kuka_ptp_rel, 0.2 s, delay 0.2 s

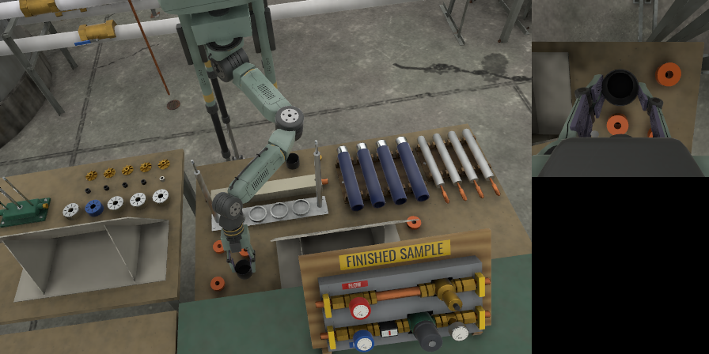R joints -35 82 88 79 -67 -76 -45, 908 -47 749, 35 0 -94, -1 -100 0, 53. Torso joints 615. Base. Camera 1526 138 2007, -61 -5 -79, 10 99 -13

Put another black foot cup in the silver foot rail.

PTP_REL {A1 -6.32, A2 -0.06, A3 0.75, A4 10.56, A5 0.53, A6 -1.77, A7 -3.98}
GRIP(44.0)
